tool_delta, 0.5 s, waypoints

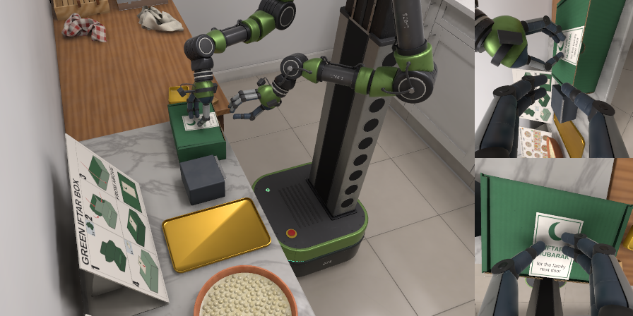R -131 916 1080, -23 97 -4, -49 -8 87, 24, tips 0 -22 146, 12 20 146, -12 20 146. L -3 866 1055, -91 34 -22, 33 94 8, 21, tips 0 20 146, 12 -18 146, -12 -18 146. Base. Camera 1837, 0 72 70, 100 0 0

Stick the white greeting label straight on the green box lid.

R479495489499500500501t500500500i500500500m500501500 L500500502500500500499t500500500i500500500m500500500 B500500500
